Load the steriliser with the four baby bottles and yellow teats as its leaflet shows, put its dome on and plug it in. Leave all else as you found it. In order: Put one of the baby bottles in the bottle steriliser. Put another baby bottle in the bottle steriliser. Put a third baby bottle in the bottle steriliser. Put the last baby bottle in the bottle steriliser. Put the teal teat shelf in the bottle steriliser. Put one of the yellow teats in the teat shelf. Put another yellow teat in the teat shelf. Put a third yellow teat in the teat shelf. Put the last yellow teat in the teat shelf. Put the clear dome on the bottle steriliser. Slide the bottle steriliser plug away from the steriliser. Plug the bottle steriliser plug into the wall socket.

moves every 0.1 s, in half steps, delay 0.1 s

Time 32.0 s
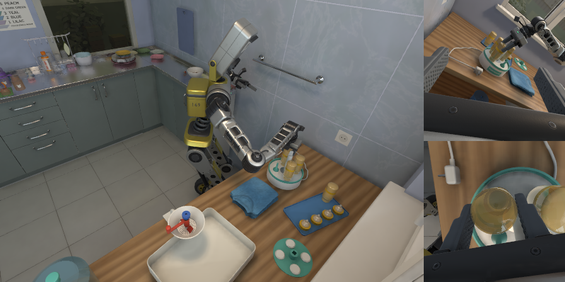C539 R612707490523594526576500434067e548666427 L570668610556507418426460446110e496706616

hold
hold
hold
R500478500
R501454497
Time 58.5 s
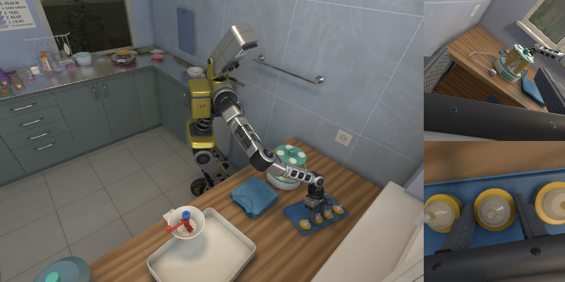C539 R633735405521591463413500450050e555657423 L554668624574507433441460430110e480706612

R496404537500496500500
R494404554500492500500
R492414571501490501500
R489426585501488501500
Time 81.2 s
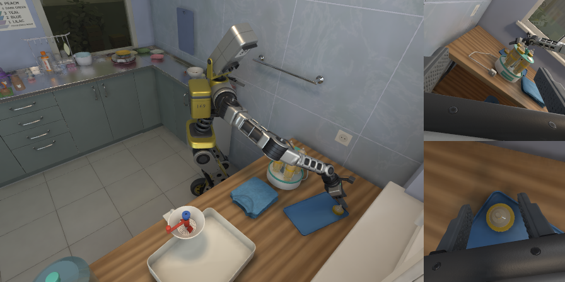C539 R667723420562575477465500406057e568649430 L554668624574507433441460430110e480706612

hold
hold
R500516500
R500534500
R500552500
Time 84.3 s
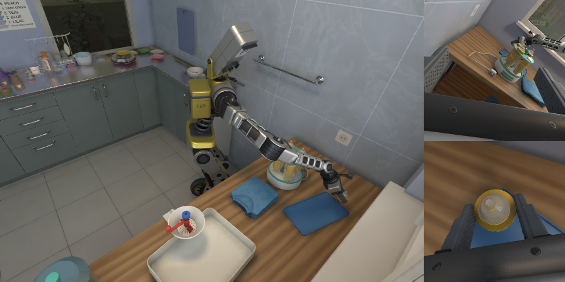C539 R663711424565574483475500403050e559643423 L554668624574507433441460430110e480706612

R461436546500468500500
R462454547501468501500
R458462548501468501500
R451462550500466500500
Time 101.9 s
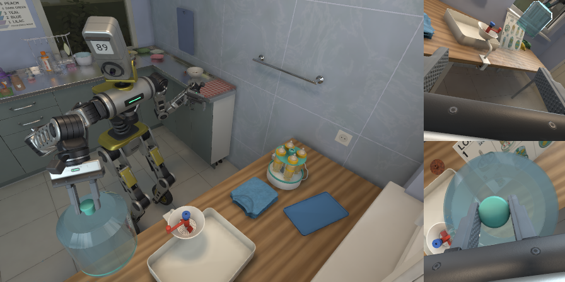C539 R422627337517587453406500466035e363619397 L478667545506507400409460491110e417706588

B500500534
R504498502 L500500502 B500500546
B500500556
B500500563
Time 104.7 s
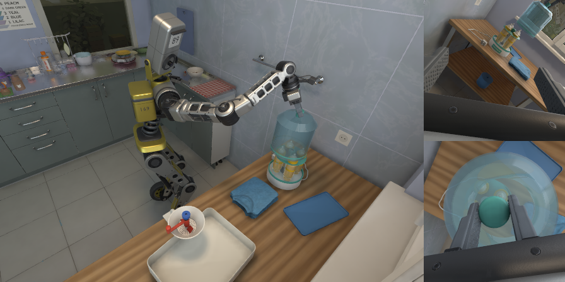C539 R607628471548587489479499402035e524619453 L458668628588507453459460418110e389706599

B520501516
R494496494 L499498498
hold
hold
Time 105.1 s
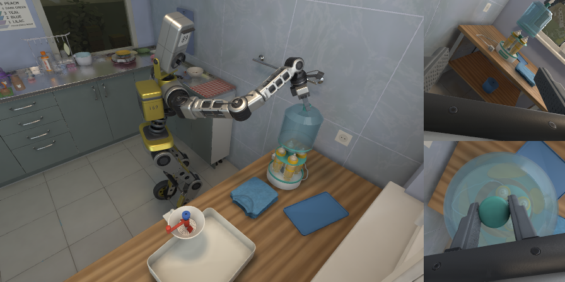C539 R612627478549587491482500402035e530619457 L460667631589507455461460417110e392706600

hold
hold
hold
hold
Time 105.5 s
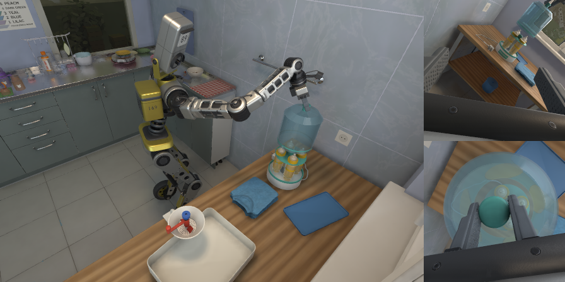C539 R612627478549587491482500402035e530619457 L460667631589507455461460417110e392706600

R498520492
R497544486500502500500
R497562486
R498568497
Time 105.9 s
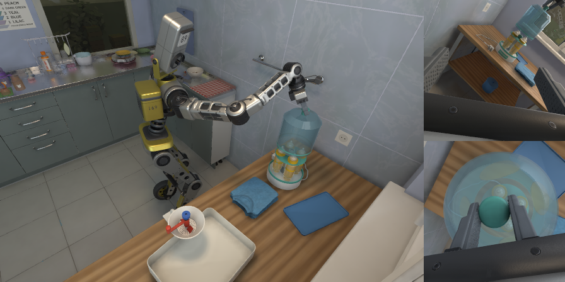C539 R612634476549587490481500402035e529622454 L460667631589507455461460417110e392706600

R498572501
R498572501
R499570498
R499570498
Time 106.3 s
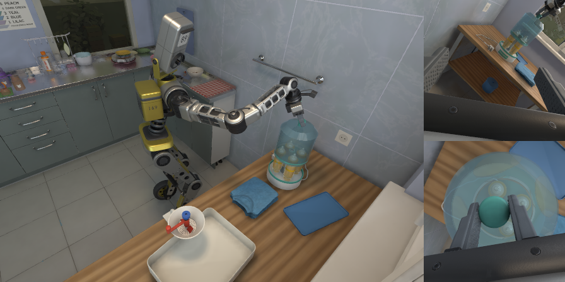C539 R612651476549587490481500402035e527630448 L460667631589507455461460417110e392706600

R497570499
R498570501
R500570500
R498568501
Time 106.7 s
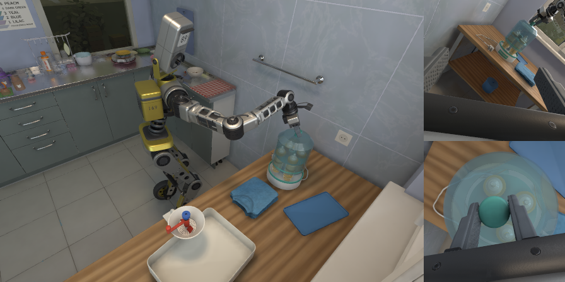C539 R612667476549587491481500402035e525635444 L460667631589507455461460417110e392706600

R497554499
R499538498
R500524500
R498516501
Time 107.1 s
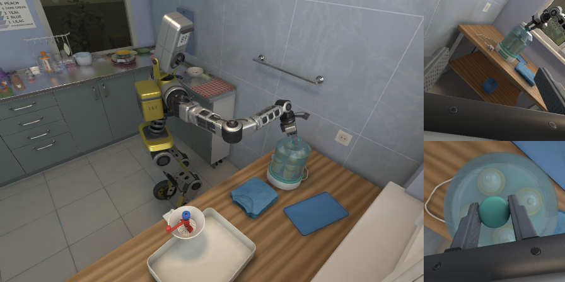C539 R612676476549587491481500402035e524638443 L460667631589507455461460417110e392706600

R498506501
hold
hold
R500500500500500500520
hold
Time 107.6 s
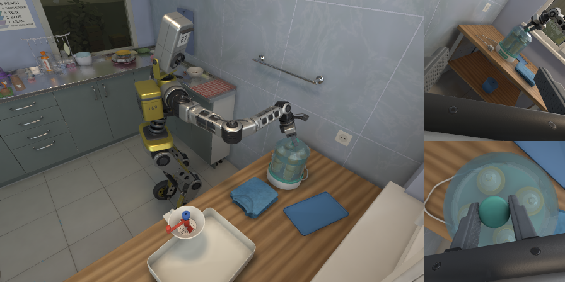C539 R611677476549587491481500402046e524638443 L460667631589507455461460417110e392706600

hold
hold
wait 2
R494480501
R485458502
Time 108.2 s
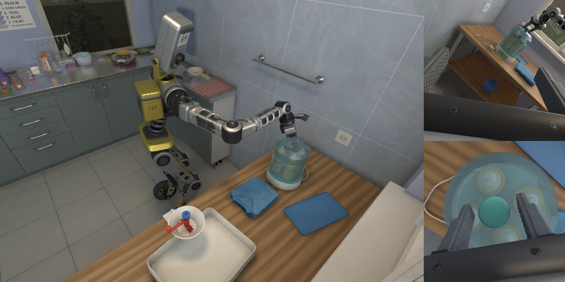C539 R611676476549587491481500402055e523638443 L460667631589507455461460417110e392706600

R469440501
R454432503
R445430503
R443434504
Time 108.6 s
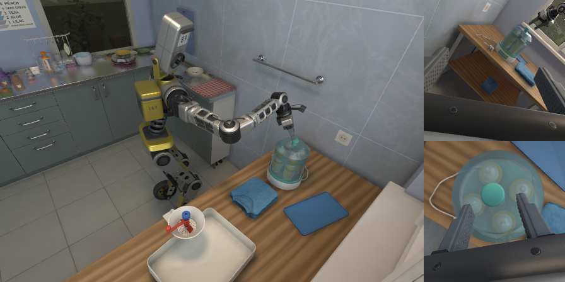C539 R604664476549586491481500402055e521636441 L460667631589507455461460417110e392706600

R454450503
R469468501
R485486502
hold
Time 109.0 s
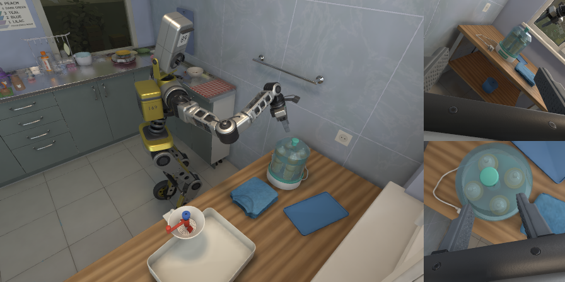C539 R595654477549587491481500402055e518634437 L460667631589507455461460417110e392706600

R500500500
hold
L503498501
L518484504503498505500
L540474505507498512500
L568480510514496522500
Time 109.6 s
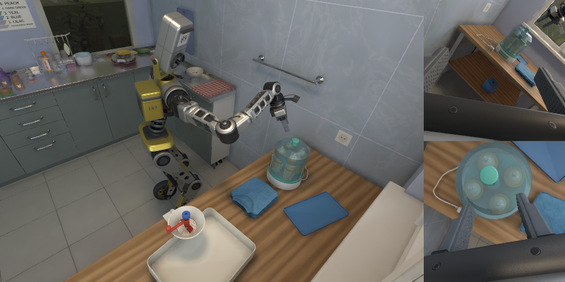C539 R595654477549587491481500402055e518634438 L462665631589510456463460416110e392705606

L592494517518494529496
L602504519520494532500
L602512514520494532494
L594514505520494532500
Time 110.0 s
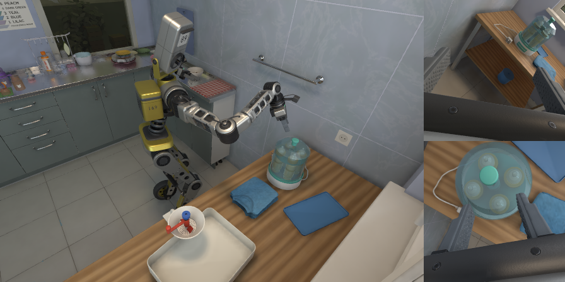C539 R595654477549587490481500402055e518634438 L482664634586534462474465410104e396697630

L586514493520492532500e543438602
Re496492497 L574514477522492531500e552432593
L564512462522494531497e561424585
L549512448520494532500e580430570
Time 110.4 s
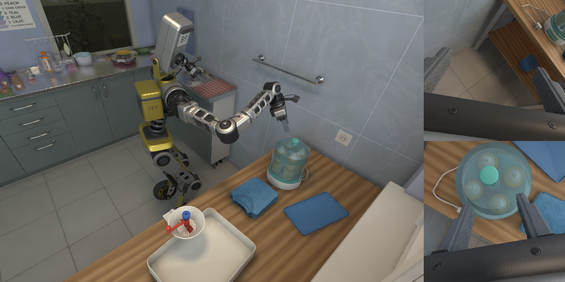C539 R595654477549587490481500402055e518632437 L499668631576559473485475404101e407682650

L537514436518494531500e608456542
L529514420518494531500e637476515
L523510407520494532497
L520508404522494531500e656456488
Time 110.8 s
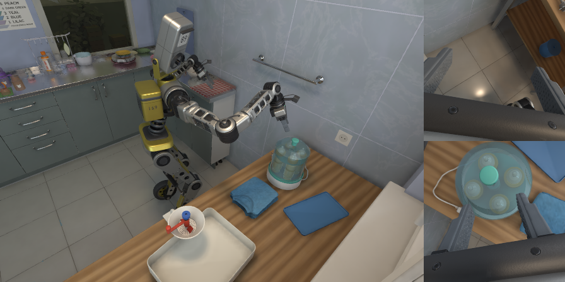C539 R595654477549587490481500402055e518633437 L506670619563576484493484401101e426676656

L516508409519496530500e638436485
L511506430515496523500e603438484
L506504453511498515500e566452484
L502504476505500509500e532474491
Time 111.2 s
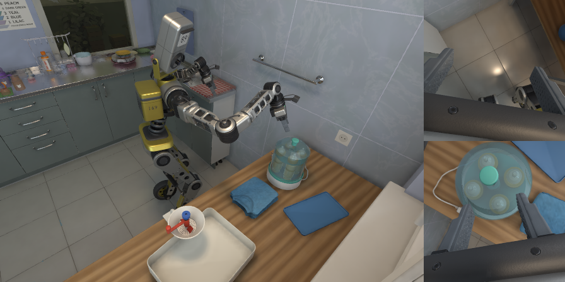C539 R595654477549587490481500402055e518633437 L510672599545589499499500400098e458663651

hold
hold
hold
B502500498
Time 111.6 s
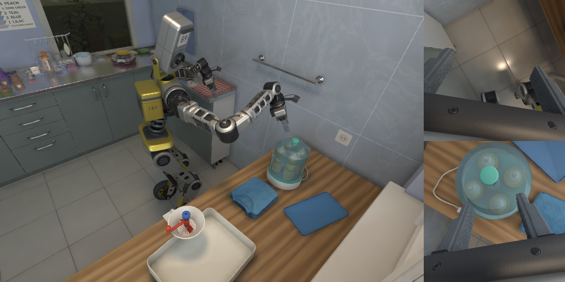C539 R595654477549587491481500402055e518632437 L510672598542591501499501400098e459662651

B510500491
B523500481
B536499471
R504504500 L504502500 B547498463
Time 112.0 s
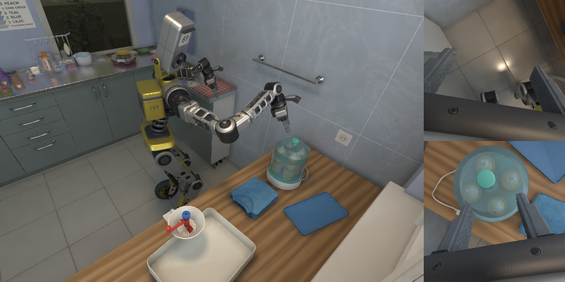C539 R598654473549587489478500403055e520633436 L518672597543590499495501400098e472662653

R501502497 B555498456
B561498451
B564497448
L502500499 B565496448
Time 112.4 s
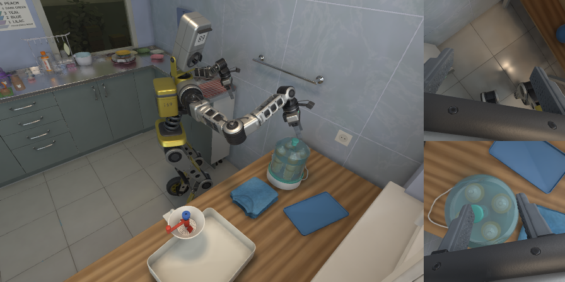C539 R609654462547587483466500406055e526633435 L544672594542591494484501401098e501662655

B562497450
B556498454
B548498460
B538498469
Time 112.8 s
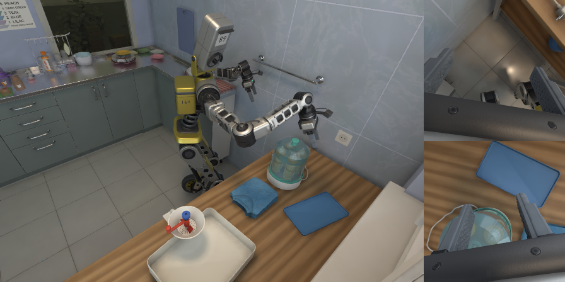C539 R622654444543587476452500413055e537633430 L580672585540591487468501405098e551662651

B526499479
R499498502 B513500489
L496498502 B503500494
R499498502 B499500490
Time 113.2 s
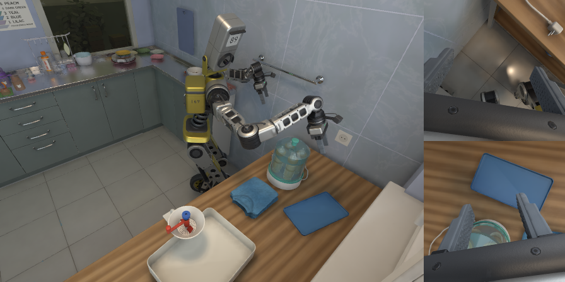C539 R626654437542587473447500415055e539633428 L591672580539591485463501407098e563662649

L499500502 B499500480
B500500469
R498500499 L501500498 B501500460
R497500498 B501500451
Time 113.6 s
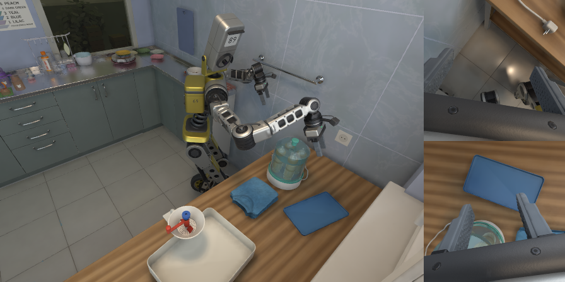C539 R619654431541587471442500418055e532633426 L592672576539591483458501409098e567662645

B501500443
B500500435
R498500499 B500501430
B500501425
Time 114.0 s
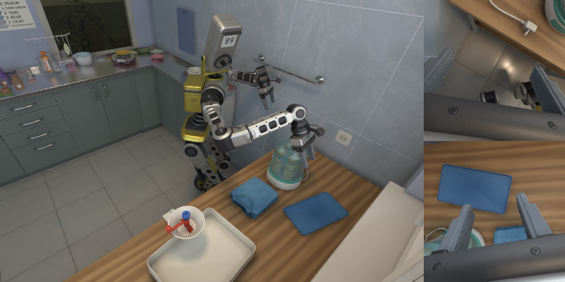C539 R597654412535587465430500429055e511633422 L594672559535591476443501418098e582662632

B500500422
R500500500 L501500498 B500499419
B500500418
B500500419
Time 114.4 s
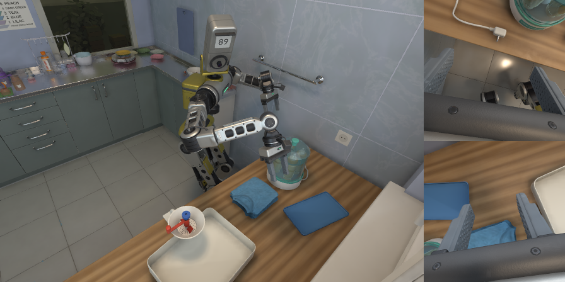C539 R562654392526587458415500447055e480633422 L593672536529591469426501433098e598662610

B500500421
B500500424
B500500429
B500500435
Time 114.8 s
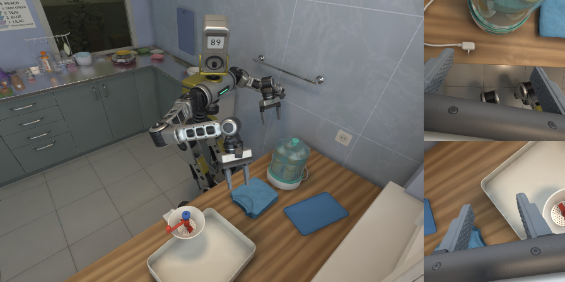C539 R517654380514587452404500471055e443633432 L585672511520591463411501455098e610662578

L500500502 B500500441
R502500500 B500500449
B500500458
B500500467
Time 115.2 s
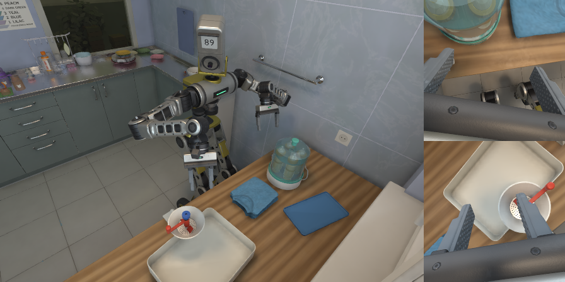C539 R488654379506587450401500488055e425633441 L577672496513591460405501470098e613662560

R502500500 B500500476
L500500502 B500500487
R504500499
L502500501
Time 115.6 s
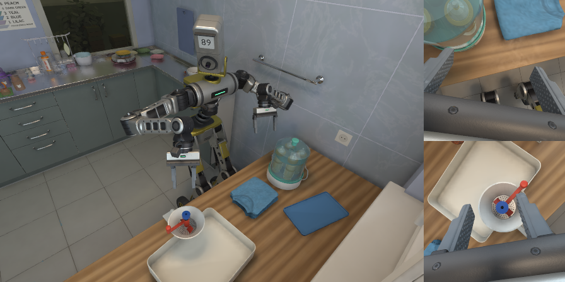C539 R478654380503587450400500494055e420633445 L574672492511591459403501476098e613662555

hold
hold
hold
E505501
E521503
